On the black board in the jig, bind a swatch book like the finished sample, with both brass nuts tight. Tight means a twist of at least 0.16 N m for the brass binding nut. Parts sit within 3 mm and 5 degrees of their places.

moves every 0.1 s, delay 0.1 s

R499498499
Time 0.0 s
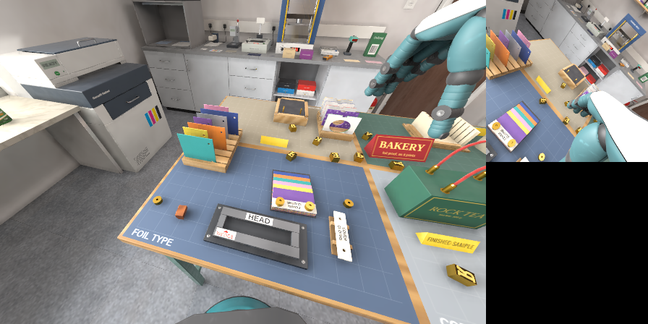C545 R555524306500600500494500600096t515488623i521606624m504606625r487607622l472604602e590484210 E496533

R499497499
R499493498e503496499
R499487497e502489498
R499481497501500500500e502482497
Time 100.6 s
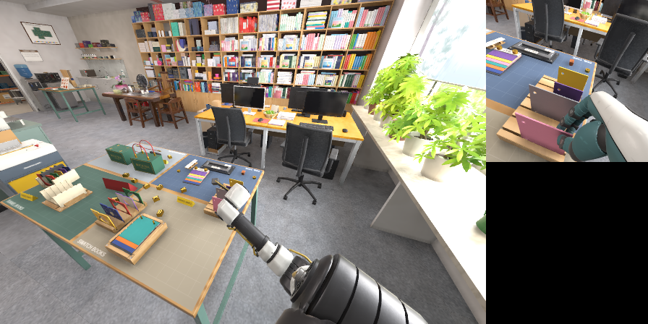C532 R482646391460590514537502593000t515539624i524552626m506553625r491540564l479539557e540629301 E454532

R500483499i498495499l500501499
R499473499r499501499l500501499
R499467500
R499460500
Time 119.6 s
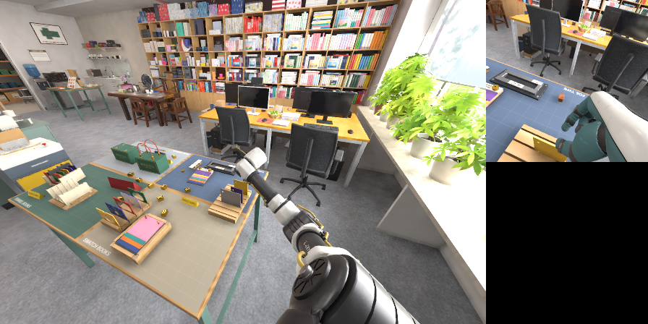C532 R501627427462591518537498593004t515533625i516560625m506544574r490540566l479539559e545609325 E454532

R510510496500501500500
R513514496500502500500
R513513496
R508507497
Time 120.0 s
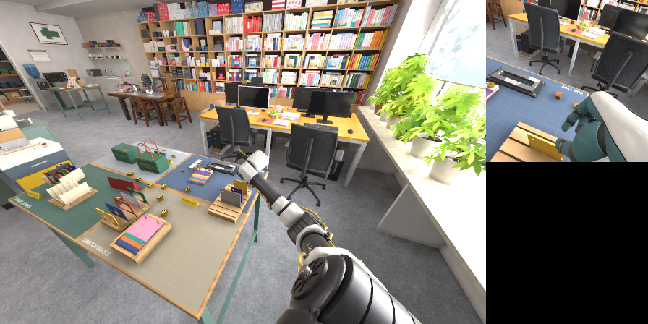C532 R504630426462591518539498592004t515533625i516560625m506544574r490540566l479539559e549609324 E454532

hold
hold
hold
R498511497501500500500
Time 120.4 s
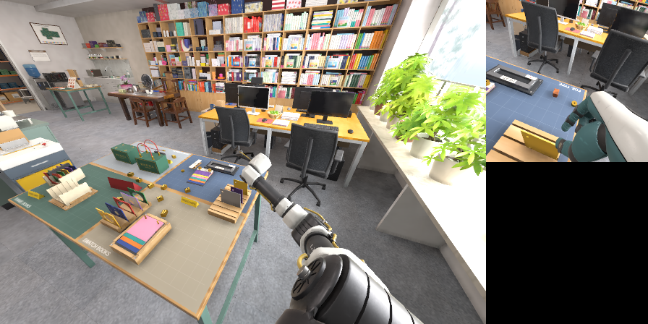C532 R506633426462591518539498592004t515533625i516560625m506544574r490540566l479539559e551609323 E454532

R497524496
R498528496501501499500
R498522498
R499517499
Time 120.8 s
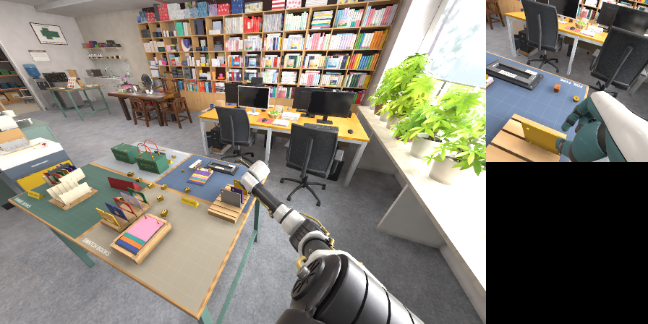C532 R506643425463591520540496592004t515533625i516560625m506544574r490540566l479539559e548613320 E454532

R500513499
R500507498
hold
hold
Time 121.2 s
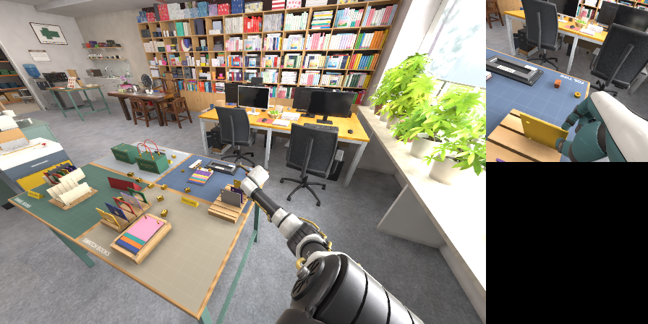C532 R506647425463591520540496592004t515533625i516560625m506544574r490540566l479539559e547615319 E454532

hold
Rt500506500i500496500
hold
Rt500506500i501495500
Rt500505500i501495500
Rt500504500i501495500
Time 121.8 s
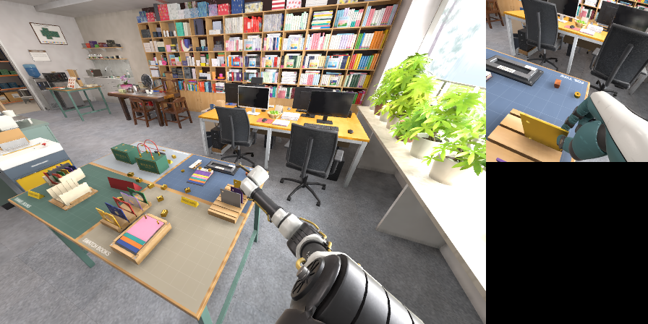C532 R506647425463591520540496592000t515539625i516556626m506544574r490540566l479539559e547615319 E454532

Rt500502499i500498499
Rt500507498i500495498m500500499r500500499l500500499
Rt501508497i501494497m500500497r500500497l500500497
Ri501493498
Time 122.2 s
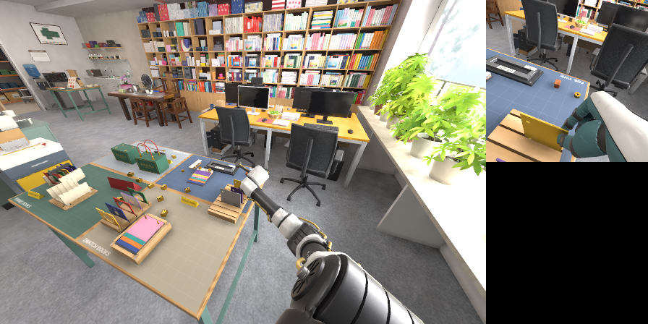C532 R506647425463591520540496592000t515541625i516555626m506544574r490540565l479539559e547615319 E454532

Rm500500497r500500497l501500497
Rm500500497r500500497
Rt500507498m500500497l501501498
Rm500500497r500501497l500501498
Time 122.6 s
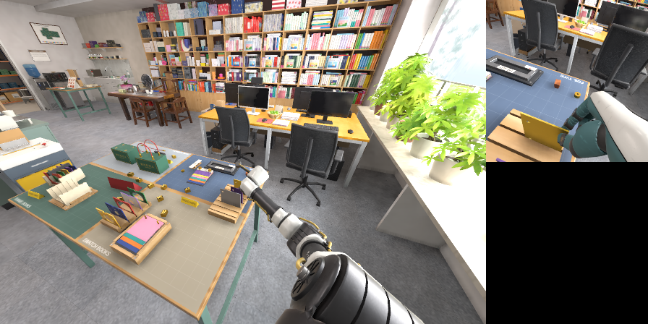C532 R506647425463591520540496592000t515541625i516554626m506544569r490540561l479540555e547615319 E454532

hold
R500493499m500500497l500501499
R500483499
R499473498
R499468497
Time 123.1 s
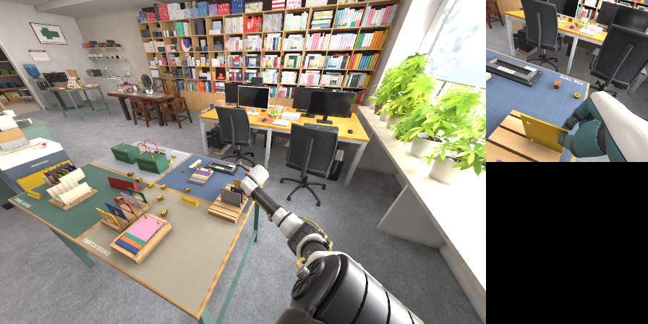C532 R506644425463591520540496592000t515541625i516554626m506544566r490541559l479541553e548614319 E454532

R500462497
R499454498
R498447498499500501500
R495444497499500503500
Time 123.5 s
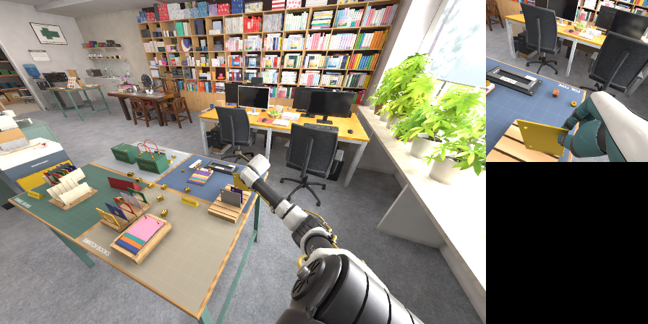C532 R505630425463591520540496592000t515541625i516554626m506544565r490541559l479541553e551609323 E454532

R488448497499501508500
R477454498498503516500
R467461497495505522500
R459466495493506526500
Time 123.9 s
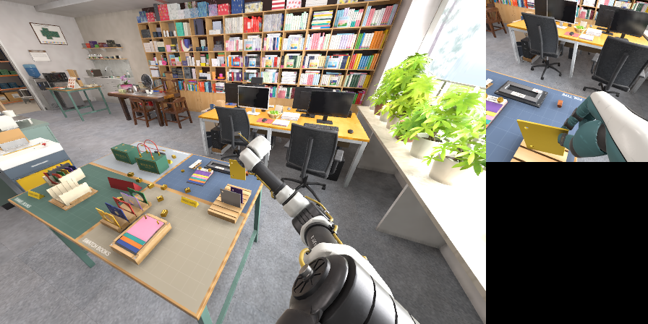C532 R498607424449584519543505590000t515541625i516554626m506544565r490541559l479541553e549601329 E454532

R456473491490507527500
R453480488487508528500
R452487484484509527500
R451494481482509525500
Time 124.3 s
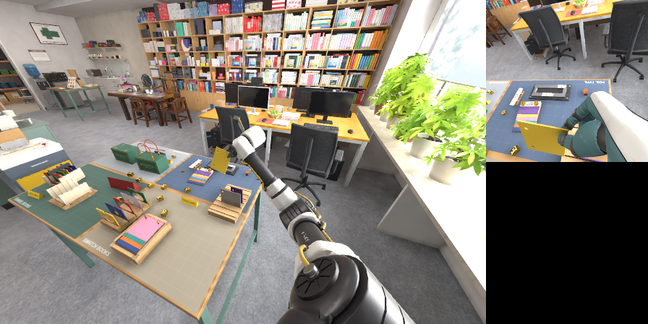C532 R479597421423562515544535582000t515541625i516554626m506544565r490541559l479541553e538602331 E454532

R452502478480509522500
R453508476479509519500
R454514473478509516500
R456518471478509514500
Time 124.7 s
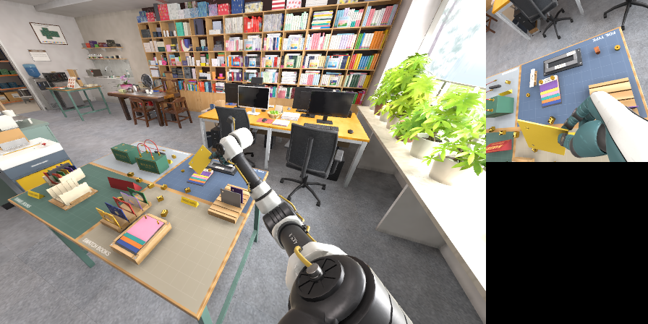C532 R459598412409540512538568562000t515541625i516554626m506544565r490541559l479541553e524607329 E454532

R459521470478508512500t502507498r500501499
R461524469478508511500
R464526467478507509500
R466528466479507507500
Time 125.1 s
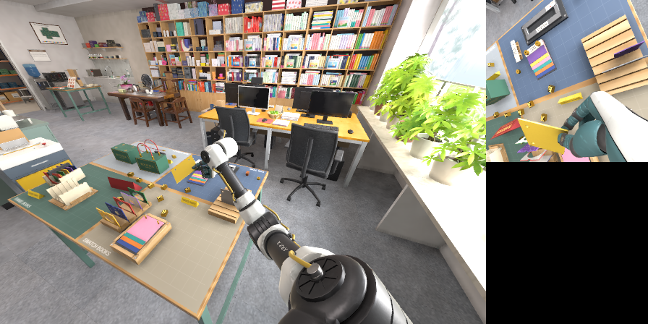C532 R443607401405528512531589533000t515541625i516554626m506544565r490542558l479541553e514613323 E454532

R468529465479506506500
R470531465479506506500
R473532465480505507500
R476532466481505508500
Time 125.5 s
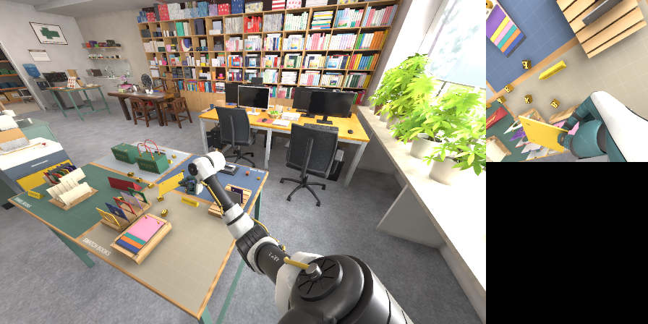C532 R431618389404524513525597506000t515541625i516554626m506544565r490542558l479541553e508617317 E454532

R481529470484504509500
R488523479489503511500
R494514488493502510500
R499506495497501506500
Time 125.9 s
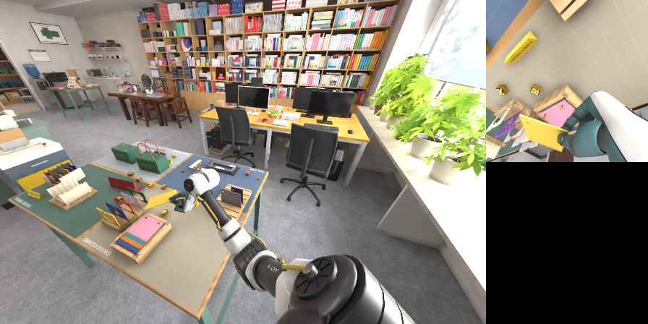C532 R423630378402514515512598483000t515541625i516554626m506544565r490542558l479541553e508623309 E454532

hold
hold
hold
B500502499
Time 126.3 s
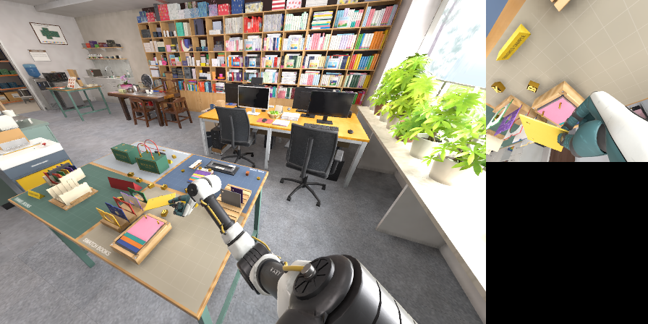C532 R422632377402510515506598480000t515541625i516554626m506544565r490542558l479541553e510624308 E454532

B502507495
B504514490
B505522485
B506529481
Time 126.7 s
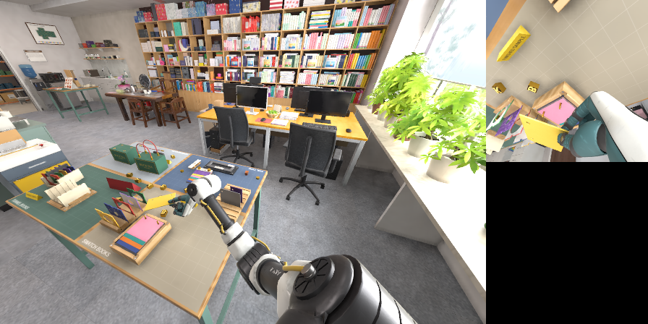C532 R422632376402509515506598480000t515541625i516554626m506544565r490542558l479541553e509624307 E454532

B509536476
B511542471
B512548467
B513553464
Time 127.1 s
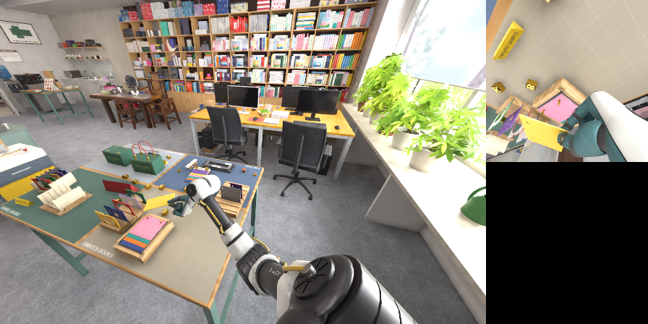C532 R422632376402510515506598480000t515541625i516554626m506544565r490542558l479541553e508624306 E454532

B515558460
R499498498 B516560458
B517563456
B518566454
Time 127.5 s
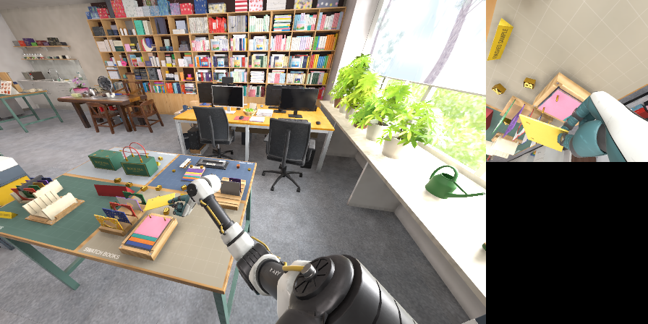C532 R422632377402510515506598480000t515541625i516554626m506544565r490542558l479541553e508624306 E454532

B518568454
B519569453
B519569453
B518568453
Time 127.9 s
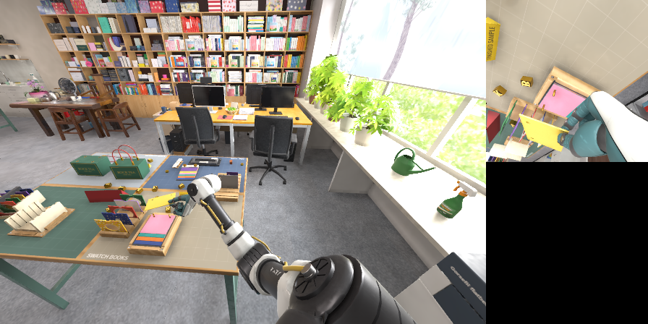C532 R422632377402510515506598480000t515541625i516554626m506544565r490542558l479541553e510624308 E454532

B517565455
B517563456
B516560459
B514555462
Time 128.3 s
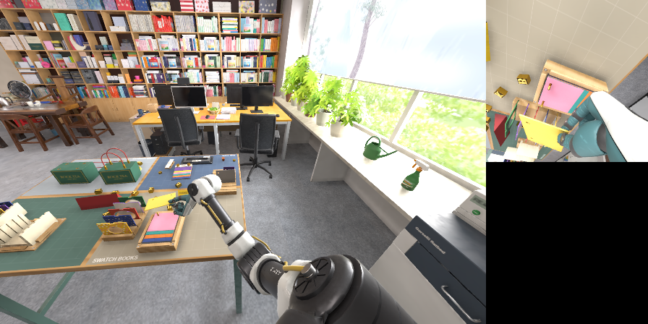C532 R423632377402510515506598480000t515541625i516554626m506544565r490542558l479541553e511624309 E454532

B513551465
B512545469
B510539473
B508533477
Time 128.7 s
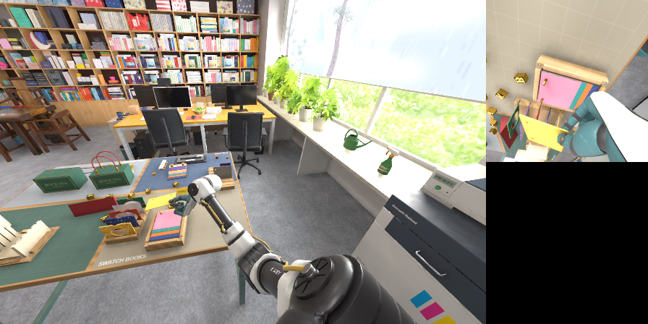C532 R423632377402510515507598480000t515541625i516554626m506544565r490542558l479541553e511624308 E454532

B506527481
B504520486
B503512492
hold
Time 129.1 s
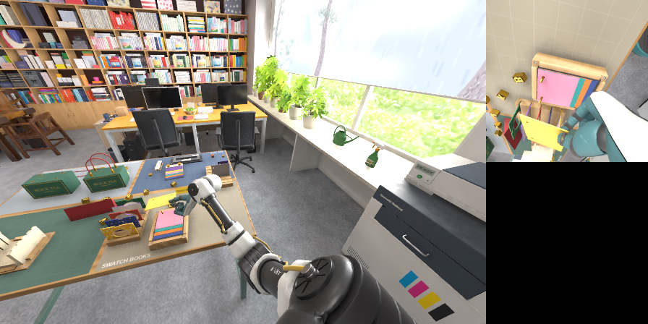C532 R423632377402510515507598480000t515541625i516554626m506544565r490542558l479541553e512624309 E454532

hold
hold
hold
hold
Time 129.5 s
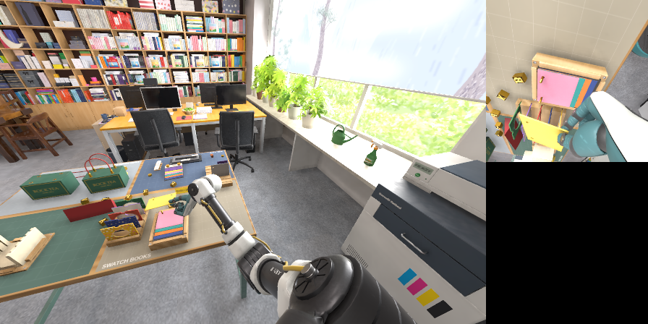C532 R423632377402510515506598480000t515541625i516554626m506544565r490542558l479541553e511624308 E454532

hold
hold
hold
hold
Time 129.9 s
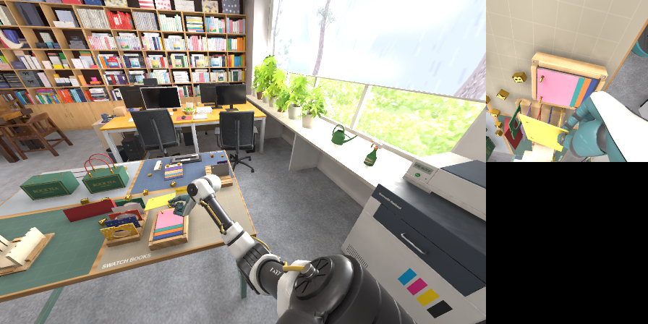C532 R423632377402510515507598480000t515541625i516554626m506544565r490542558l479541553e510624308 E454532

R502508500499501501500
R503519501
R504530502498502501500
R504533502498503502500
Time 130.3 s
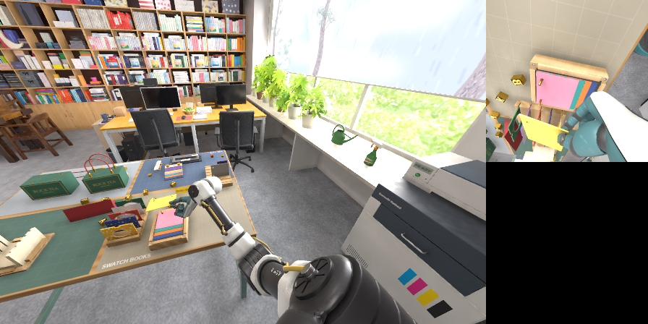C532 R423637378402509516505598479000t515541625i516554626m506544565r490542558l479541553e512625307 E454532

R504531502498503502500
R504524502499502501500
R502513501
hold
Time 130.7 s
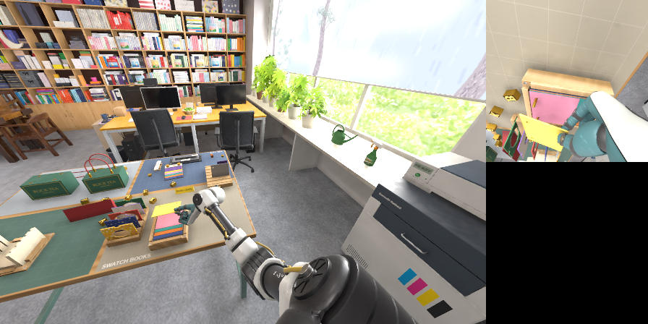C532 R425649379402507519503597477000t515541625i516554626m506544565r490542558l479541553e514626306 E454532

hold
hold
R501503498
R501508498500500501500
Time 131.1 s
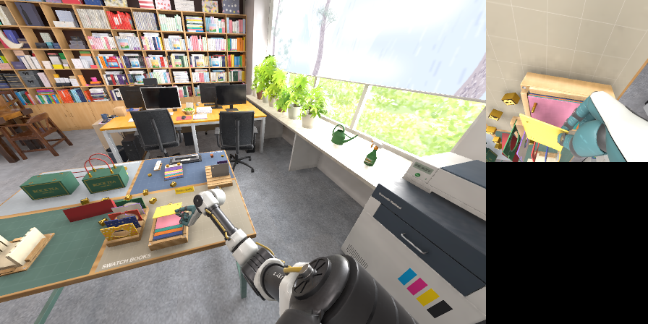C532 R425650379402507519503597477000t515541625i516554626m506544565r490542558l479541553e514627306 E454532

R501509498
R500506499501500501500
R500504498
R500503498500500500500
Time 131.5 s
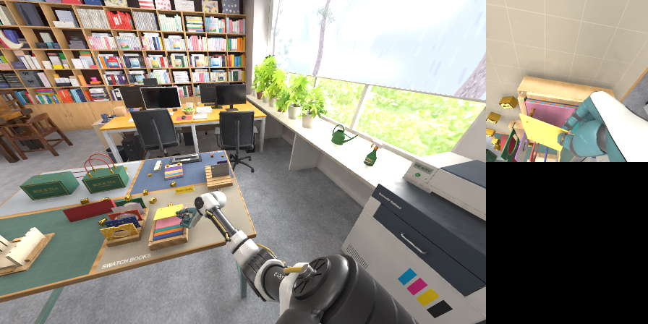C532 R425654379402506519502597477000t515541625i516554626m506544565r490542558l479541553e514627305 E454532

R500503499
R500502499498500499500
R500502499496500499500
R499500500494500499500t500506498i501493497
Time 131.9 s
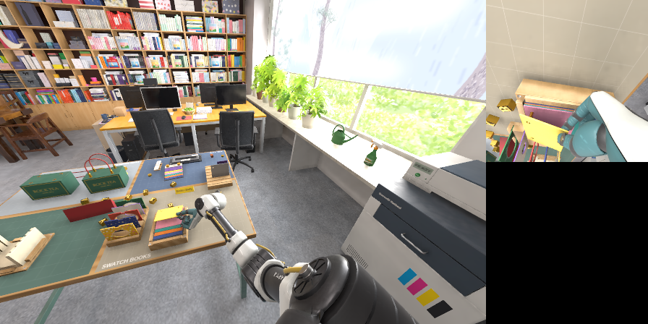C532 R425655379402507519502597476000t515541625i516554626m506544565r490542558l479541553e514627305 E454532

R500499500496500499500
R500498499
hold
hold
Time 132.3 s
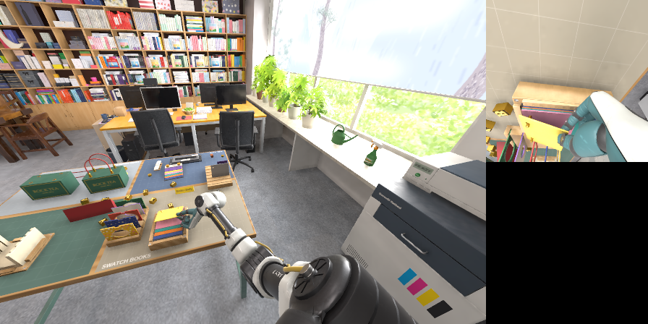C532 R425656379402509519503596471000t515541625i516554625m506544565r490542558l479541553e513626307 E454532

R501498497t500503499i500497499
R503497495t500499500i500499500
R508495491t500498500i500502500
R513491487t500496500i500504500
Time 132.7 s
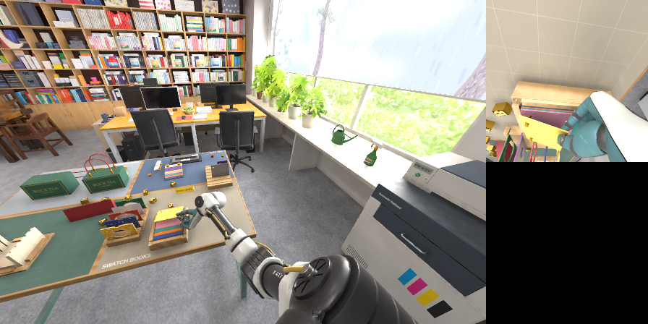C532 R426656378402509519503596471000t515539625i516555626m506544565r490542558l479541553e515627306 E454532

R516478489501500499500t500493500i499507500m500500502r500500502l500500501
R519466497504498498500t500494500i499505500m500498504r500498503l500498503
R526468512511495493500t500497500m500498504r500497504
R535479525519492487500m500499504r500498503l500500502
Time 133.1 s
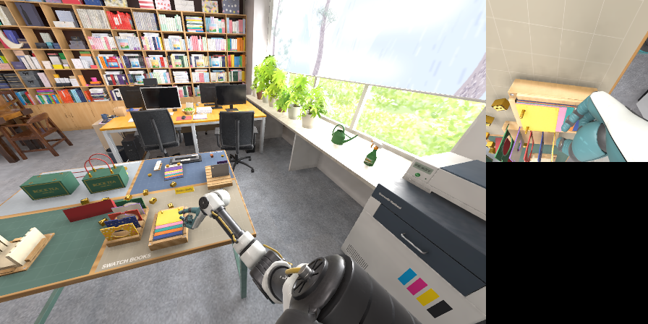C532 R431648376402510518505596473003t515533625i516560625m506543567r490541560l478540554e521628305 E454532

R540486531524490484500r500500502l500500502
R541489530525489483500m500500502r500500502
R542490527524488482500m500500502r500500502l500500502
R540489524524488482500
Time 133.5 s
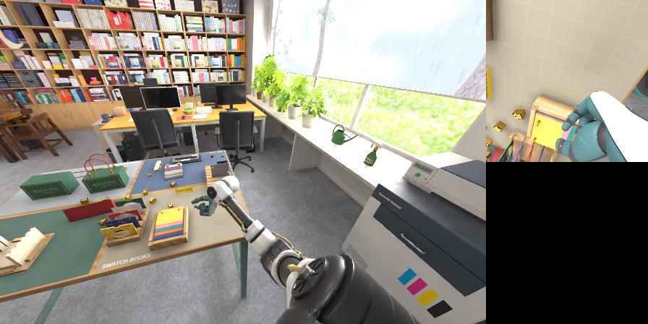C532 R447643386404526511526596504004t515533625i516561625m506542571r490539563l478539557e528624312 E454532

R539489522524487482500m500501502r500501501l501500501
R536489519523487481500r500501501l501499501
R534489517523486481500
R531488516522486481500m500501501
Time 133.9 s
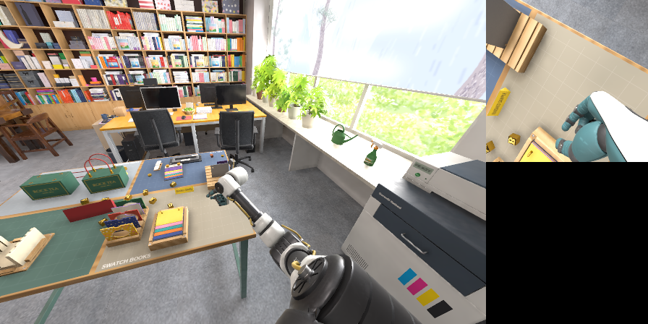C532 R463640396412547506545580540004t515533625i515561625m506543574r491540565l479539559e535620316 E454532

R529487515521485481500
R528486514521485481500
R528485514520485480500
R527483514518485479500
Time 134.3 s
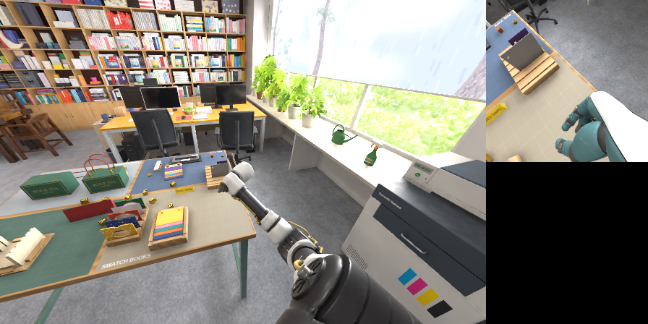C532 R478636403429570507551545573005t515533625i515561625m506544574r491540566l479539559e543618317 E454532

R527481515517485478500
R526480515516486478500
R524481513514488480500
R519483510510491484500
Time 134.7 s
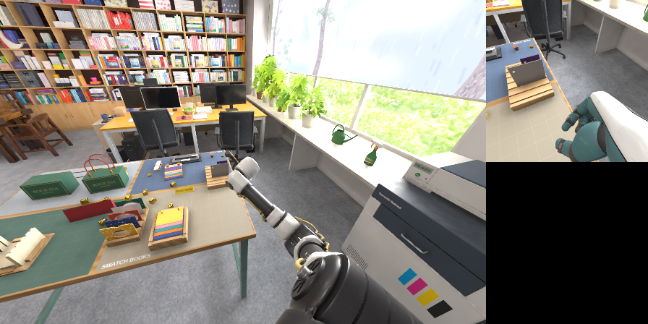C532 R490629410451586512543512590005t515533625i515561625m506544574r491540566l479539559e547614319 E454532

R511489505506495490500
hold
hold
hold
